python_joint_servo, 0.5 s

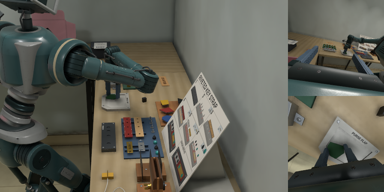R joints 64 33 -74 109 -109 98 72, 406 -102 27, -1 0 -100, 0 -100 0, 48. L joints -20 39 60 117 131 -85 132, 307 377 263, 55 -83 -7, -83 -56 3, 110. Torso joints 320. Base. Camera -1020 -1356 882, 73 55 -41, 60 -80 1
right.servo_j([1.122, 0.569, -1.299, 1.896, -1.910, 1.704, 1.254])
right.gripper.move(0.048)
left.servo_j([-0.358, 0.685, 1.055, 2.044, 2.290, -1.482, 2.308])
left.gripper.move(0.110)
torso.move(0.320)
base.move(0.000, 0.000, 0.000)

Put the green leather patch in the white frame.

right.servo_j([1.117, 0.558, -1.305, 1.891, -1.919, 1.699, 1.258])
right.gripper.move(0.043)
